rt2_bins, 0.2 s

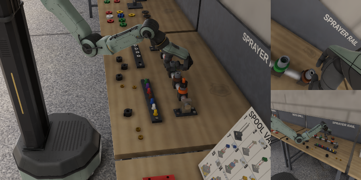R 735 -286 923, 8 -4 -100, 99 -8 9, 14, tips 22 33 128, 23 79 130, 8 53 87, -14 48 78. Base. Camera 502 -1509 1685, 2 82 -58, 100 -3 -1

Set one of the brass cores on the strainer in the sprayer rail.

0 122 119 139 129 129 124 224 128 128 128 128 128 128 128 128 128 128 128 128 128 128 128
